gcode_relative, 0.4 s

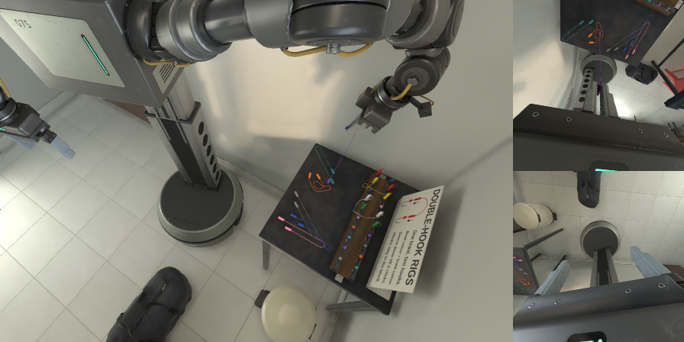R 313 -47 1188, 0 0 -100, 0 -100 0, 110. L 68 680 1181, -6 -29 -95, 98 -22 0, 8. Base. Camera 524 557 1689, -47 -15 -87, -25 97 -3

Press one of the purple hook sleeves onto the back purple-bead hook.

T2 G91 G1 X39.0 Y3.0 Z-17.6 A0.0 B0.0 C0.0 S5.4
